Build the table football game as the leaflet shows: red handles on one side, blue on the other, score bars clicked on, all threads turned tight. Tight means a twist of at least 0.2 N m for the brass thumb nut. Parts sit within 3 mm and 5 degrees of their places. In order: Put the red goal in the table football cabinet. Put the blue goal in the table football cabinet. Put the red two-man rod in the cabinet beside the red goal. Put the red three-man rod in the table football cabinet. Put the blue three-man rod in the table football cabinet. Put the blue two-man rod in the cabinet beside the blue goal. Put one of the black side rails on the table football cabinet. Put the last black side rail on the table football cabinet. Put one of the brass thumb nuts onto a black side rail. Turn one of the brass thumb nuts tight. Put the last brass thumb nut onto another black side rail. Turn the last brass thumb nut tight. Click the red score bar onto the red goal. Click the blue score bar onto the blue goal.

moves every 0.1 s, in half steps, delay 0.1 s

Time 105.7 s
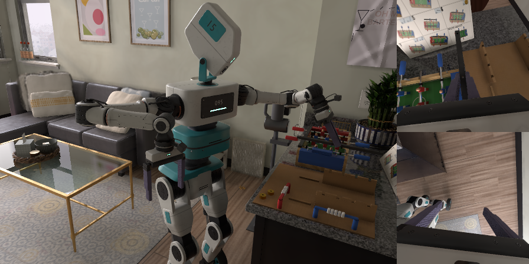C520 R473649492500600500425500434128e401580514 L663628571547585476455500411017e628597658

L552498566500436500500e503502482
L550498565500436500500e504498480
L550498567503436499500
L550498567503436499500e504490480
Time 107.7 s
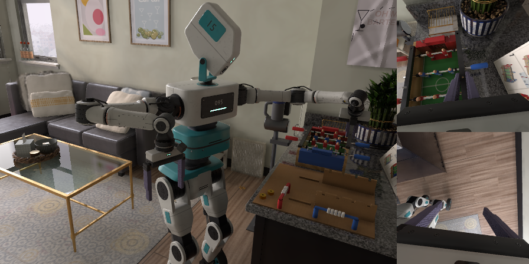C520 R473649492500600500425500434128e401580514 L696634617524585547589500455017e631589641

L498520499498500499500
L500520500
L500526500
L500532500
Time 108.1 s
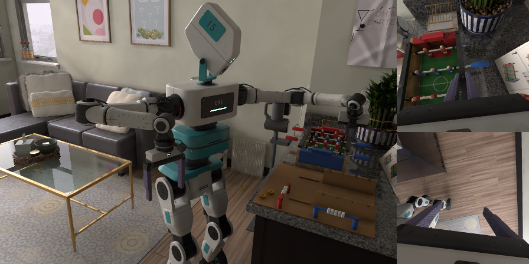C520 R473649492500600500425500434128e401580514 L696638617524585546589499455017e631590642

L500524500
L500514500
L498506499
hold
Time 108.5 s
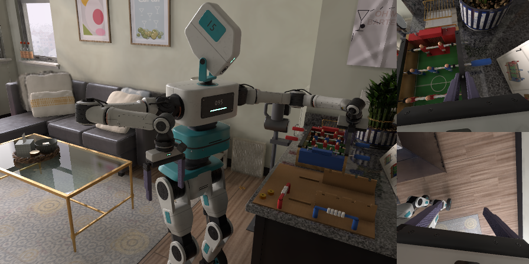C520 R473649492500600500425500434128e401580514 L696643617524585546589499455017e631592642

hold
L500500500500500500515
hold
hold
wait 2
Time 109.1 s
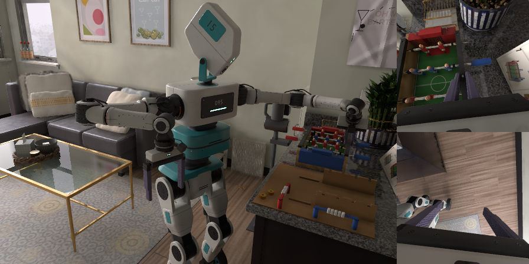C520 R473649492500600500425500434128e401580514 L696643617525585546589499455028e631592642

hold
L500496500
L499472497
L494448493499500502500
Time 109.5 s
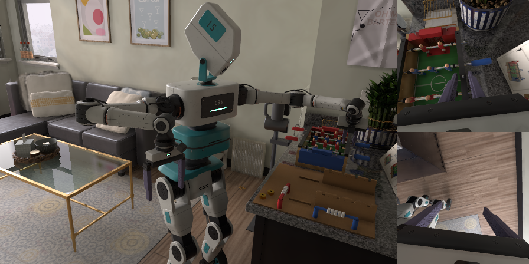C520 R473649492500600500425500434128e401580514 L696643617524585546589499455032e631592642

L474442474497504503500
L451450453497510503512
Re500500500 L432470440494514504500e499478506
L422490434491516505500e499472513
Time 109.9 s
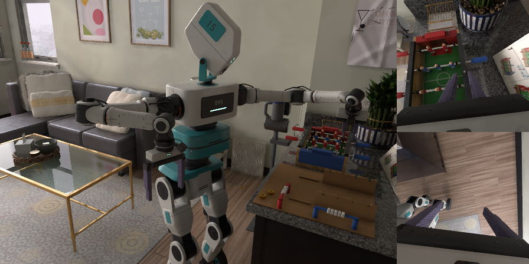C520 R473649492500600500425500434128e401580514 L690632611525586544587499451032e631588642

Re500506500 L417500434492516508500e499476506
L416502432492516508500e499484491
L417502430492516508500e498484488
L417502430492518509500e498470480
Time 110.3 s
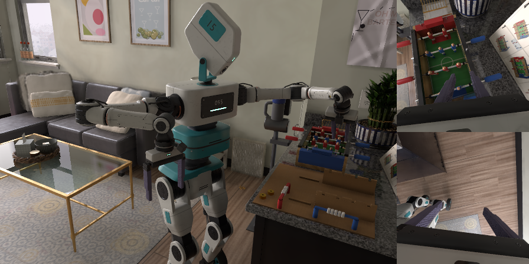C520 R473649492500600500425500434128e401580514 L670630594527590534579499439044e631582642

L414502431492518509500e495460481
L415502429492518509500e494460473
L415502429492516509500e491456470
L415504429492516509500e487452464
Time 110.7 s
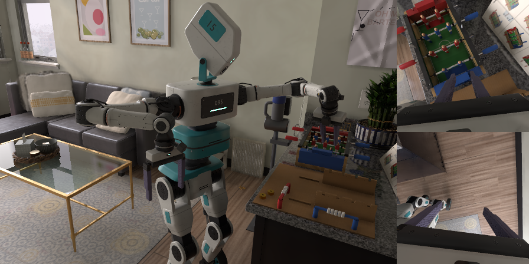C520 R473649492500600500425500434128e401581514 L652630579526593525570499428044e629573636

L414502431493518510500e487460460
L416502432493518510500e488478456
L416504432493518510500
L416504432493518510500
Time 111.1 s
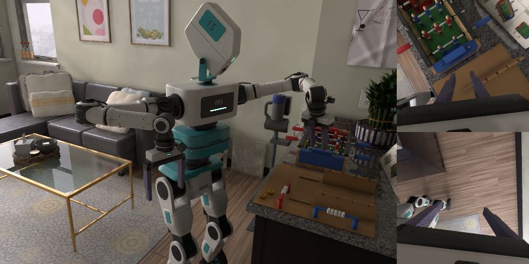C520 R473649492500600500425500434128e401580514 L635631565523596518561500421044e627568628

L416504432493516510500
L415506433493516510500
L416506432493518510500
L414506433493518510500
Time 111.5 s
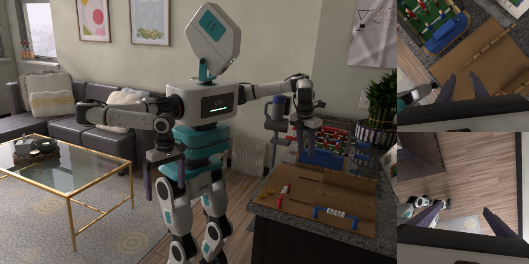C520 R473649492500600500425500434128e401581514 L614632548518598510549500413044e622568612

L415504433495518511500
L415504433495518511500
L415506433495518511500
L415508433495518511500
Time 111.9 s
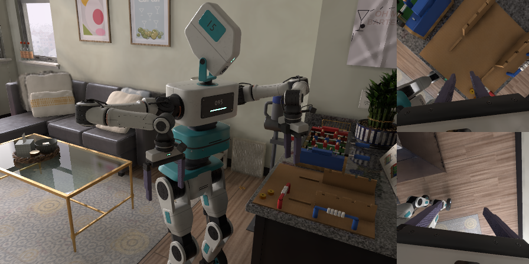C520 R473649492500600500425500434128e401581514 L597633535512599505537501407044e617569601

L414508433495518511500
L417510434496516509500
L422520438496516509500
L430534446496514509500
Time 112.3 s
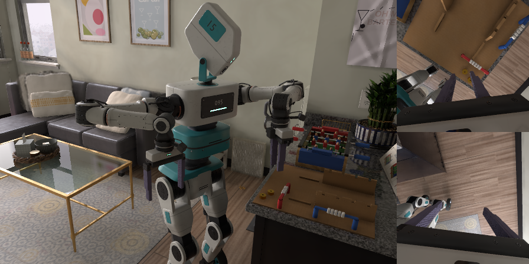C520 R473649492500600500425500434128e401581514 L578634520504600502525501403044e607571587

L456558466498510506500
L481574483
L494568493
L498550499497500501500
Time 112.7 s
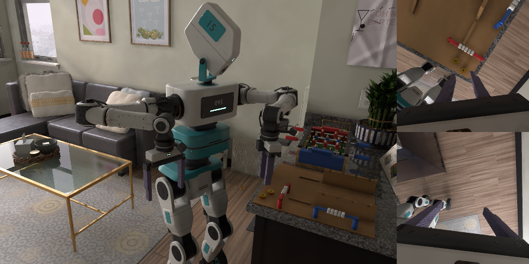C520 R473649492500600500425500434128e401581514 L568648512500600501517501401044e600580579

L500530500
L502518501
hold
hold
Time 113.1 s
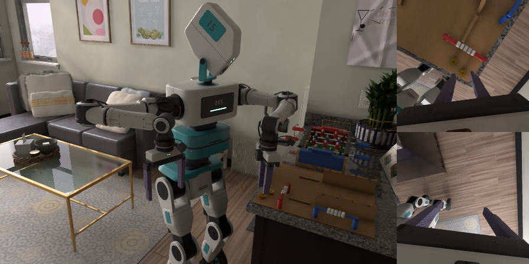C520 R473649492500600500425500434128e401581514 L567655512500600500517500401044e600582579

hold
L500504500500492500500
L500512500500482500500
L499520502500480500500
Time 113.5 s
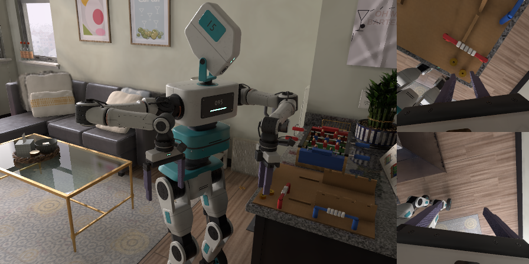C520 R473649492500600500425500434128e401581514 L568655512500600500521500402044e600583579

L499526502500482500500
L502534501500488500500e500506500
L500534500e497510497
L500520500
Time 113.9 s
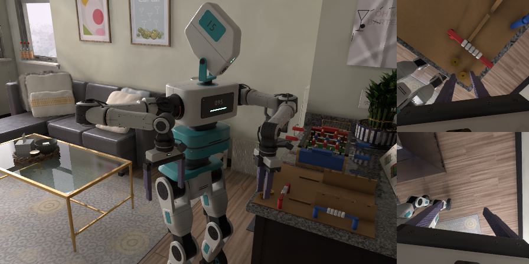C520 R473649492500600500425500434128e401581514 L568662512500600500532500405044e600585579

hold
hold
L500500500500500500460
L498500499500500500460
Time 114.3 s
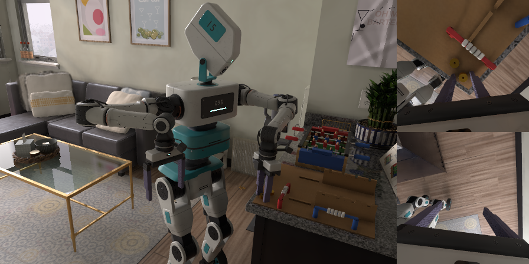C520 R473649492500600500425500434128e401581514 L568663512500600500532500405044e600586579

L498500499500500500460
hold
L500500500500500500464
hold
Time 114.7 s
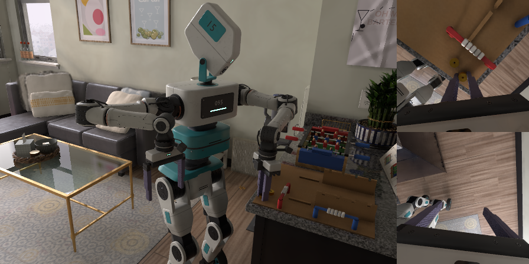C520 R473649492500600500425500434128e401581514 L567663512500600500532500405025e600586579

L500494500
L500470500
L500442500
L502416501
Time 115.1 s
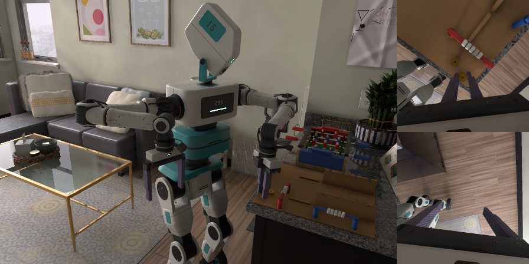C520 R473649492500600500425500434128e401581514 L567659512500600500532500405025e600584579

L501400503
L509398515500496500500
L520410530500490500500
L537440557502482501500
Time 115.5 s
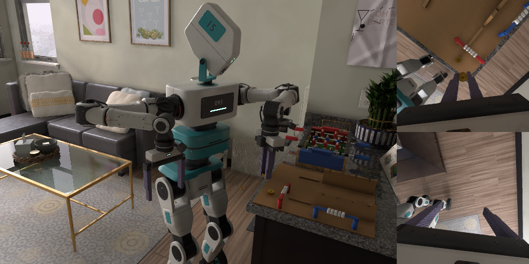C520 R473649492500600500425500434128e401581514 L570635515500600499536499407025e603571583

L551468580502476501500
L559482591502474501500
L560488593502474501500
L558488592503474499500
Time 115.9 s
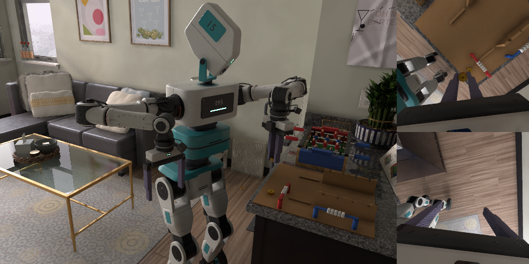C520 R473649492500600500425500434128e401581514 L582630534500600499553499415025e617568601

L557488592503472499500
L558490592504472502500
L560490593504472502500
L558490592502472501500
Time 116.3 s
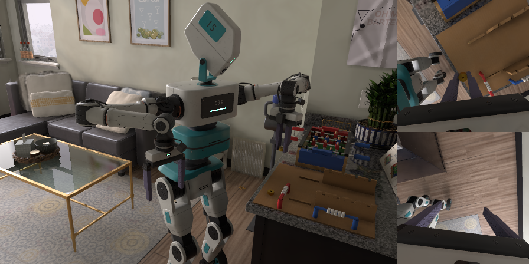C520 R473649492500600500425500434128e401581514 L595627555500600499570500428025e626568623

L558490592503472499500
L558490592503474499500
L558492592502474501500
L558492592502472501500
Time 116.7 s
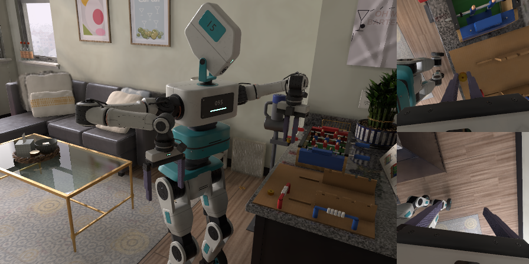C520 R473649492500600500425500434128e401581514 L608625575500600499583500444025e629571647

L558492592503472499500e488514599
L558494592503472499500
L558494592502472501500
L560494593502474501500
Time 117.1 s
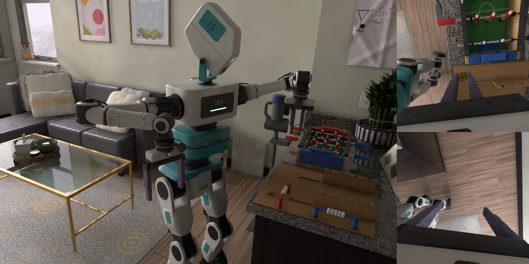C520 R473649492500600500425500434128e401580514 L620623596499600499593500464025e625576668

L560494593503474499500
L558494592503472499500
L556496587501474498500
L542498564501482498500
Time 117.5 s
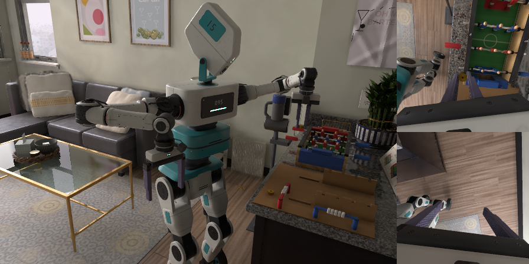C520 R473649492500600500425500434128e401580514 L633622616500600499599500483025e617584684

L527498540503488499500
L519498528503490499500
L518500525502492501500
L518500525500492500500
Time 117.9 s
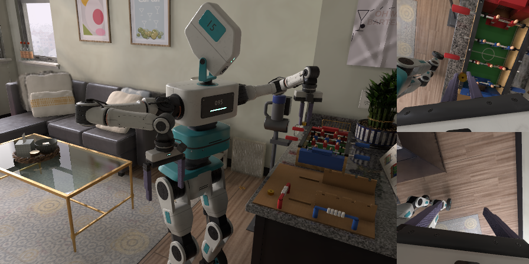C520 R473649492500600500425500434128e401580514 L638622623500600500600500491025e615585687

L518500525500492500500
L519498528501492498500
L522498535501490498500e488504517
L524500541500488500500
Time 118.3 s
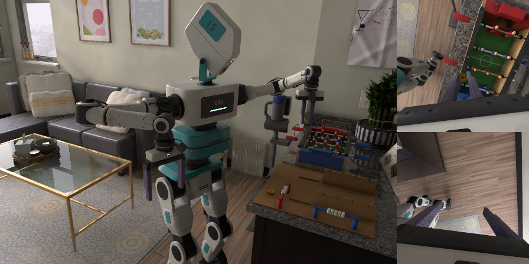C520 R473649492500600500425500434128e401580514 L642621629500600500600500497025e613587690

L526500541500488500500
L525502539501488498500
L520512530503490499500
L513524521500494500500
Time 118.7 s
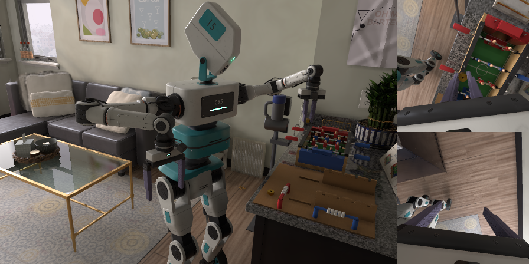C520 R473649492500600500425500434128e401580514 L647622638500600500600500506025e610588694

L507524509500498500500
L503516503
L500508500
hold
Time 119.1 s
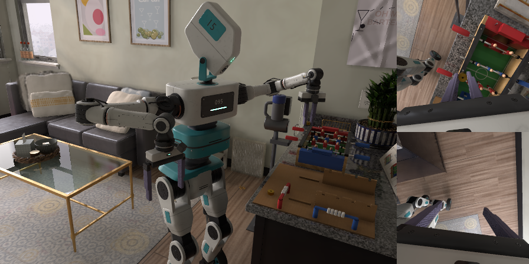C520 R473649492500600500425500434128e401580514 L649626640500600500600500508025e608589695

hold
hold
L500518500
L500536500
L502540501
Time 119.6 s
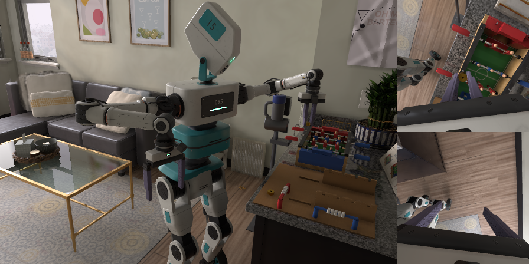C520 R473649492500600500425500434128e401580514 L648629640500600500600500508025e607589697

L502534501
L500526500
L500520500
L500516500
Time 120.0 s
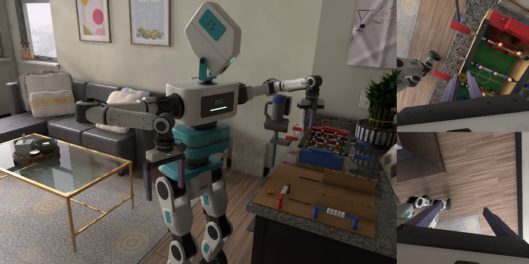C520 R473649492500600500425500434128e401580514 L649636640500600500600500508025e606590698

L500516500
L500514500
L500510500
hold
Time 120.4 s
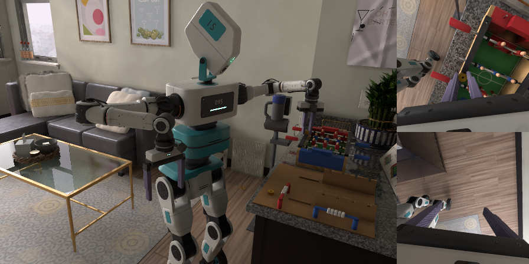C520 R473649492500600500425500434128e401580514 L649639640500600500600500508025e605590698

hold
L499504502500544500500
L500504500500588500500
L502504501500602500500
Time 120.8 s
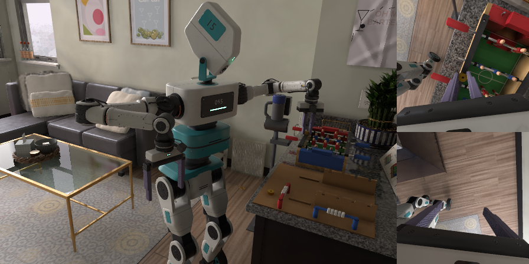C520 R473649492500600500425500434128e401580514 L649640640500600500599500485025e605589698

L502504501500604500500e498504499
L502504501500604500500
L502504501500604500500
L502504501500602500500
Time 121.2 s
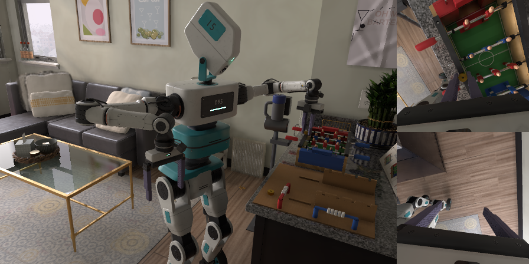C520 R473649492500600500425500434128e401580514 L649640640500600500566500425025e605590698

L502504501500602500500e499504497
L502504501500604500500
L503504499500604500500
L501504498500604500500
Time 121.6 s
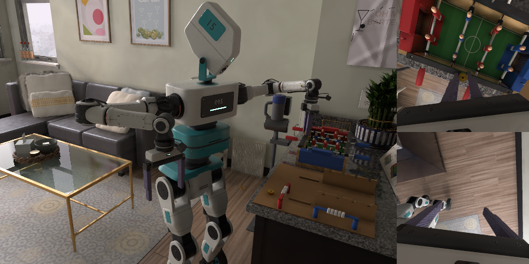C520 R473649492500600500425500434128e401580514 L649640640500600500494500400025e605590698

L501504498500604500500
L501504498500604500500e499506497
L501502498500604500500
L501502498500604500500
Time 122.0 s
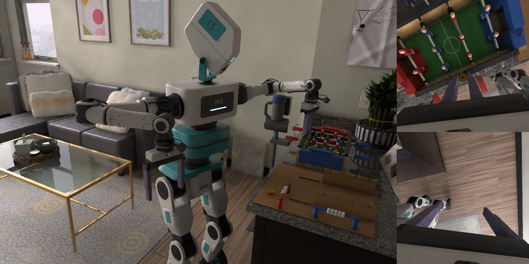C520 R473649492500600500425500434128e401580514 L649640640500600500419500442025e605590698

L501504498500604500500
L501502498500604500500
L501502498500604500500
L499502497500604500500e499506497
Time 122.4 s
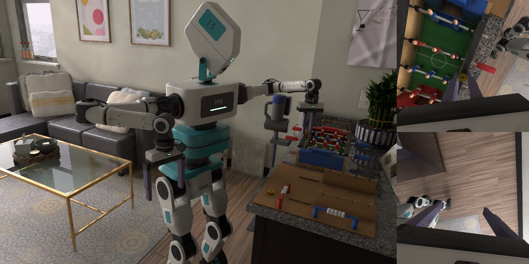C520 R473649492500600500425500434128e401580514 L649640640500600500401500517025e605589699

L499502497500604500500
L499502497500606500500
L498502499500604500500
L498502499500604500500
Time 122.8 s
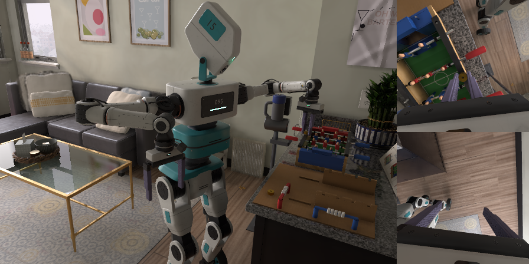C520 R473649492500600500425500434128e401580514 L649640640500600500443500582025e605590699

L498502499500604500500
L498502499500604500500e498506499
L498502499500604500500
L498502499500604500500
